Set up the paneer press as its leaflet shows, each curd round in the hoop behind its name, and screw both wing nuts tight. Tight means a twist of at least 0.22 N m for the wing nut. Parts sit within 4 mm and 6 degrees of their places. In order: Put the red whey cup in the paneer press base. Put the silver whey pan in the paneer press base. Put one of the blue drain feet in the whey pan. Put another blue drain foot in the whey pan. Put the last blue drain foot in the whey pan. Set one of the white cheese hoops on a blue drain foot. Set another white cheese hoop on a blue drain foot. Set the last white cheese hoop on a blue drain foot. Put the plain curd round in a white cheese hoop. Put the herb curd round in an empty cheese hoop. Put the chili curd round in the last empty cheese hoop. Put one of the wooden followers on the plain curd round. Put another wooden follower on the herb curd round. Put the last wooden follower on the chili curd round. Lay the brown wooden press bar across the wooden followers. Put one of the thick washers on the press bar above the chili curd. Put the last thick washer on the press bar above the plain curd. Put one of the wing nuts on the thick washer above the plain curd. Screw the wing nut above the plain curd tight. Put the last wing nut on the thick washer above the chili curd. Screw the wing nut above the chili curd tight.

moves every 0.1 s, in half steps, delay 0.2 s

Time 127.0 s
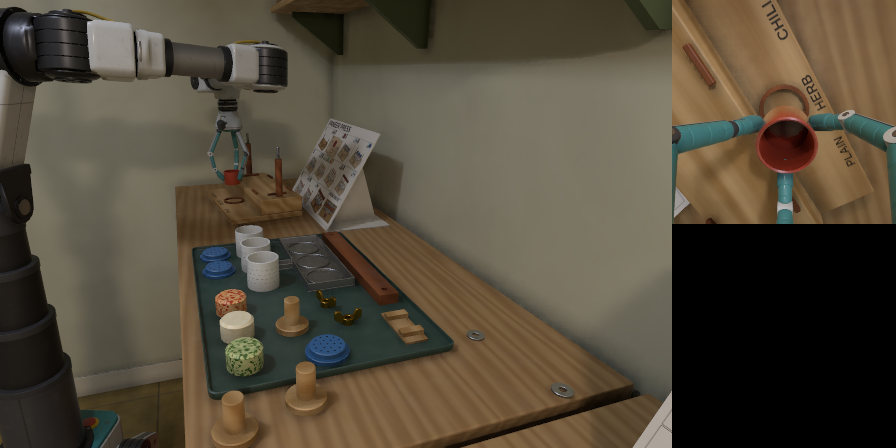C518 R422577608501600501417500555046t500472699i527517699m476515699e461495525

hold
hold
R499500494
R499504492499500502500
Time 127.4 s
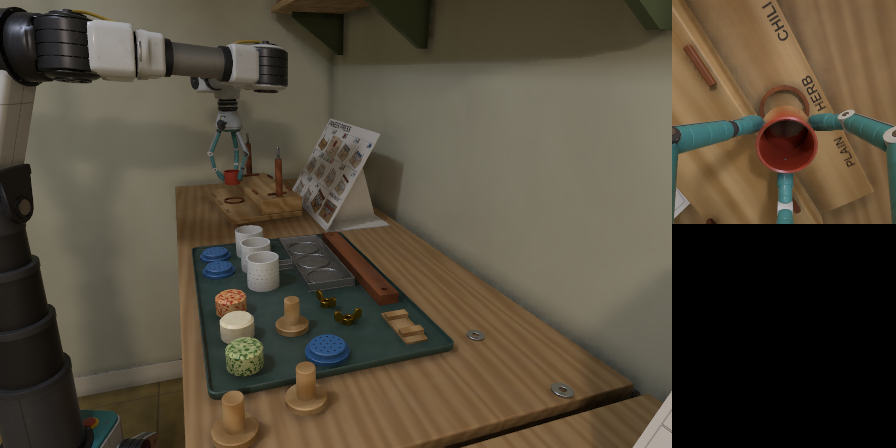C518 R422577608501600501417500555046t500472699i527517699m476516699e461495524

R501510488
R501514488
R501524491
R499534494
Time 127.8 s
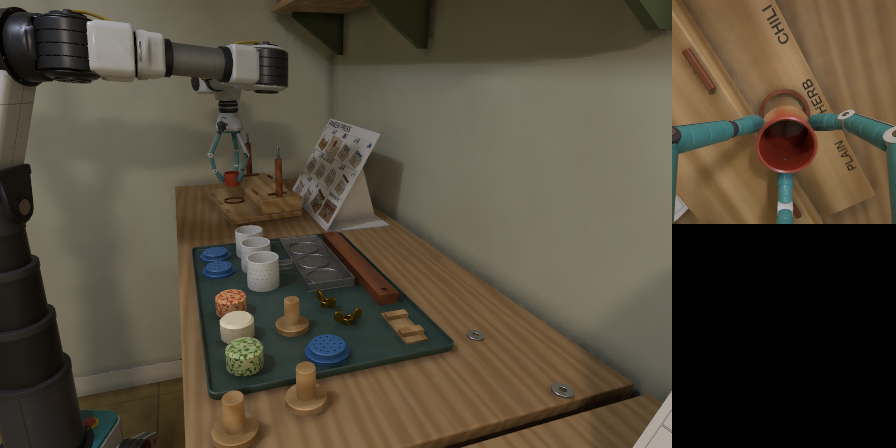C518 R422578607500600500417500555046t500472699i527517699m476516699e462495524

R498542496
R497544498
R497538498
R497530498
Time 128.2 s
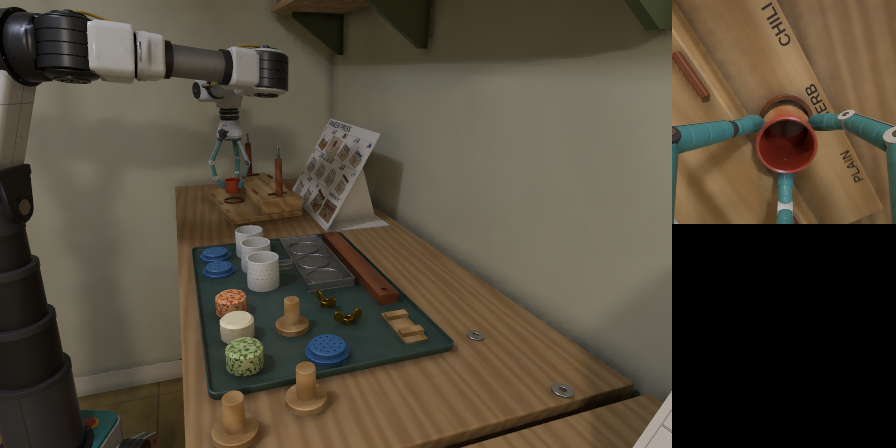C518 R422584606500600500417500555046t500472699i527517699m476516699e462497523

R497520498502500501500
R498514499
R500510497
R500506497t500509498i485492496m514494496
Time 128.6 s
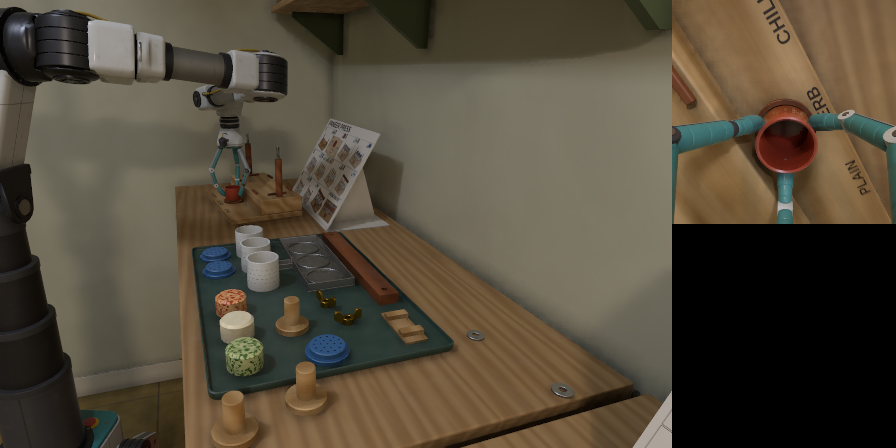C518 R422590606500600500417499555046t500472699i527517699m476516699e461499524

Rt500503500i495497499m505498499
R497500498t500499500i501500500m499500500
Rt500499500i501501500m499501500
Rt500498500i501501500m499501500
Rt500498500i502501500m499501500
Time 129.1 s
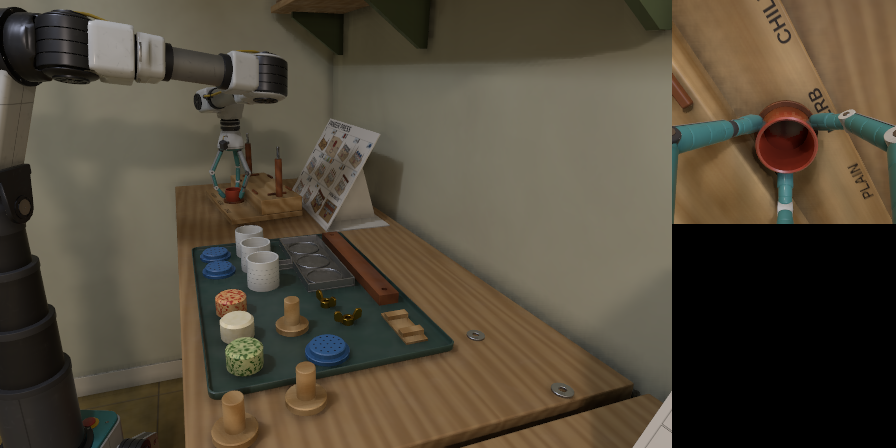C518 R422591606499600501417499555048t500471699i528517699m475516699e461500524

Rt500495500i504502500m496502500
Rt500495500i503501500m496502500
Ri501500500m496501500
Ri500499500
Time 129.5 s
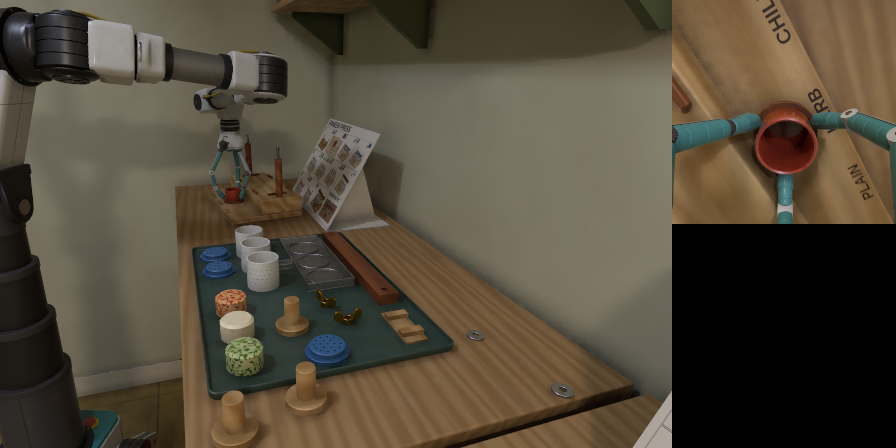C518 R422591606499600501417499555054t500468699i530519699m473517699e461500524

hold
hold
R498482499
R498464499t500499500e504482498
R500430497
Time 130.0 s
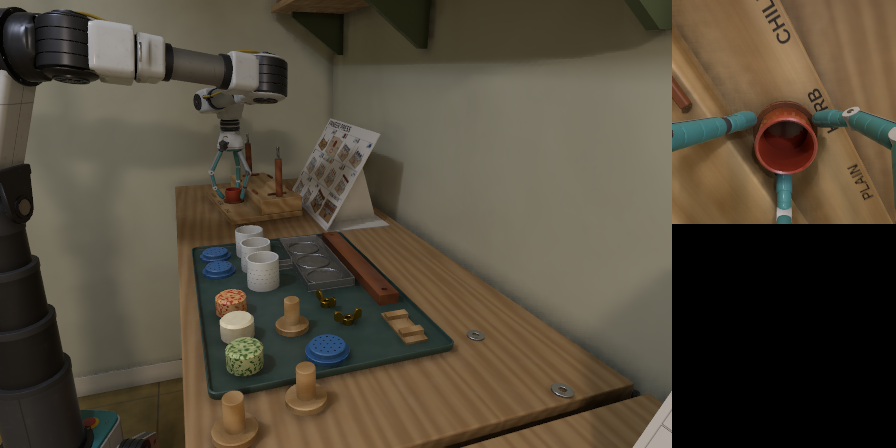C518 R422591606499600501417499555059t500464699i531519699m469518699e461500524

R502402494
R509380491
R519374484t500497500i503501500m497502500
R535376475t500491500i508504500m492504500
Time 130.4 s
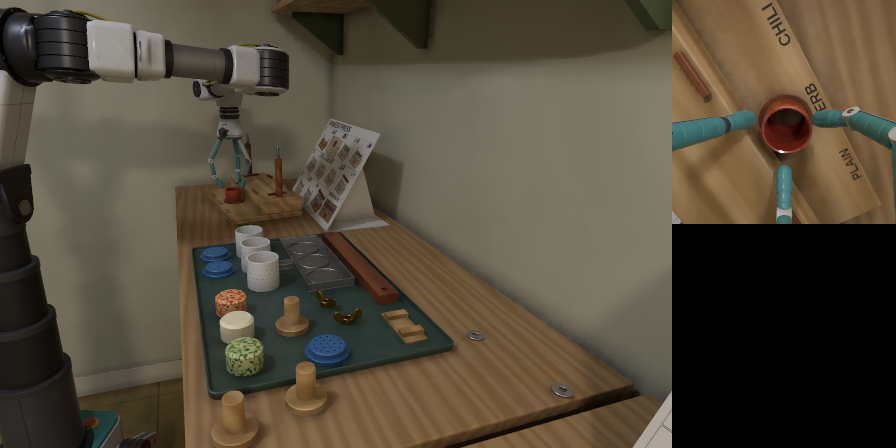C518 R423580606499600501417499555060t500464699i531519699m469518699e462496523

R548382467t500486500i512507500m488507500
R563390459t500484500i514508500m485508500e525464451
R572400453t500483500i515509500m485509500e527468441
R583412446498500499500t500483500i515509500m485509500e528474436
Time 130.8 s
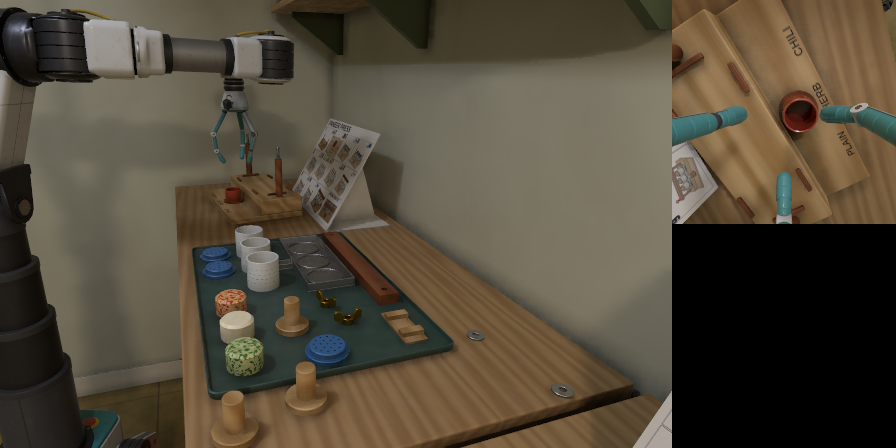C518 R429559602499600501417499555082t500452699i541524700m459524699e465490518

R590424441t500483500i516509500m485509500e526484432
R598440437t500484500i514508500m486508500e522488430
R602458435t500490500
R598494437
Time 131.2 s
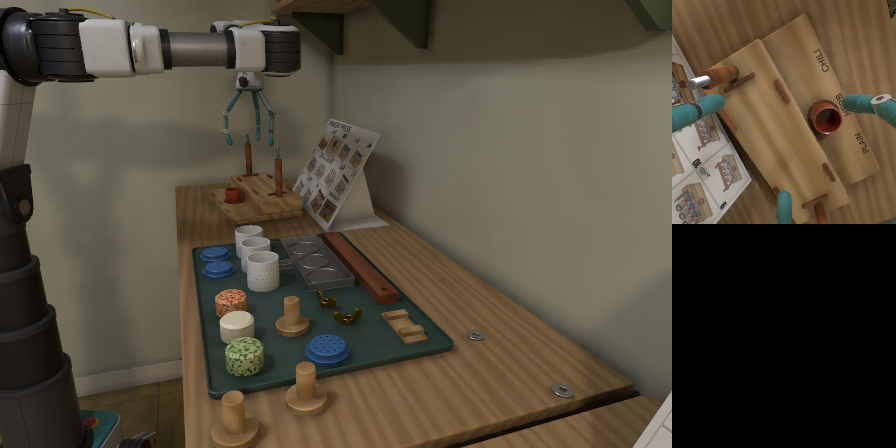C518 R444545593500600501417499555128t500429699i561535700m440535700e470485507

R588532442498500499500m498501500
R568572455
R550600467
R529614479i501500500
